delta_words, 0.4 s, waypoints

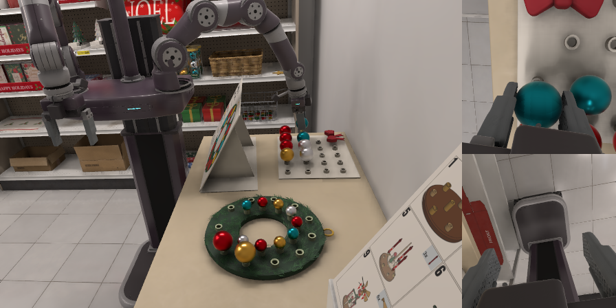R -458 354 832, 0 100 0, -100 0 9, 94. L 244 537 1254, 16 99 5, -24 9 -97, 48. Base. Camera 616, -4 46 89, 100 8 0

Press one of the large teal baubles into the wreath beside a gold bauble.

R near 1 tipaway 0 L left 19 up 49 near 79 cw 9 close 10
